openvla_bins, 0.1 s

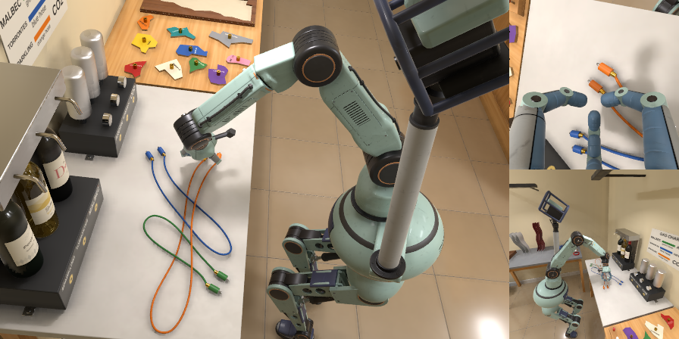R -149 -58 1355, 1 14 99, -22 97 -14, 22, tips 0 -19 132, 16 9 133, -16 9 133. Base. Camera 1831, 12 -66 -75

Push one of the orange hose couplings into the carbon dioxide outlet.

128 128 129 128 128 128 39 128 128 128 128 128 128 128 128 128 128 128 128
